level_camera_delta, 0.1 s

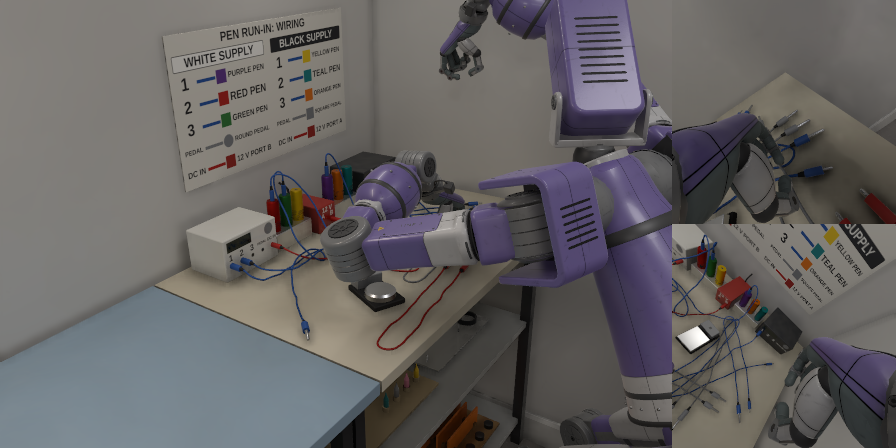R 297 298 1526, 34 94 -4, -75 30 59, 13, tips 17 27 106, 18 67 107, 6 43 74, -10 40 66. L 238 620 1331, 5 100 -5, -67 0 -75, 8, tips 18 -30 106, 18 -62 106, 6 -43 73, -10 -40 65. Base. Camera 1456, -2 40 92, 100 5 0

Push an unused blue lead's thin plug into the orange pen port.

R500500500500500500501t500500500i500500500m500500500r500500500 L500501501500500500502t500501501i499497502m500500500r500500500 B500500500
